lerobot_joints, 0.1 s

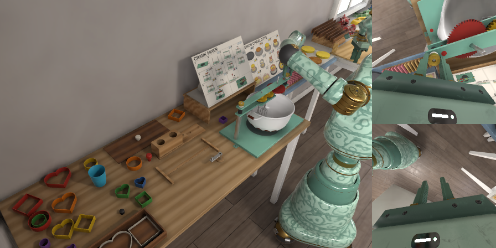R joints 109 103 -84 136 -126 133 -60, 257 -420 1118, -1 2 -100, 70 -71 -2, 31. L joints 113 3 -105 81 -99 94 -168, 464 -37 1084, 0 0 -100, 54 84 0, 27. Torso joints 371. Base. Camera -189 1387 1943, 55 -53 -65, -69 -72 0
{"right_j1.pos": 108.9, "right_j2.pos": 103.3, "right_j3.pos": -84.1, "right_j4.pos": 135.5, "right_j5.pos": -126.4, "right_j6.pos": 133.1, "right_j7.pos": -59.9, "right_grip.pos": 28, "left_j1.pos": 112.8, "left_j2.pos": 2.9, "left_j3.pos": -105.5, "left_j4.pos": 80.8, "left_j5.pos": -98.7, "left_j6.pos": 94.5, "left_j7.pos": -167.6, "left_grip.pos": 25, "t1.pos": 371.5, "forward.pos": 0.0, "left.pos": 0.0, "turn_left.pos": 0.0}

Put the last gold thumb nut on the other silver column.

{"right_j1.pos": 109.0, "right_j2.pos": 103.2, "right_j3.pos": -84.0, "right_j4.pos": 135.6, "right_j5.pos": -126.4, "right_j6.pos": 133.2, "right_j7.pos": -59.8, "right_grip.pos": 28, "left_j1.pos": 112.9, "left_j2.pos": 3.1, "left_j3.pos": -105.7, "left_j4.pos": 80.9, "left_j5.pos": -98.5, "left_j6.pos": 94.8, "left_j7.pos": -167.7, "left_grip.pos": 17, "t1.pos": 371.4, "forward.pos": 0.0, "left.pos": 0.0, "turn_left.pos": 0.0}
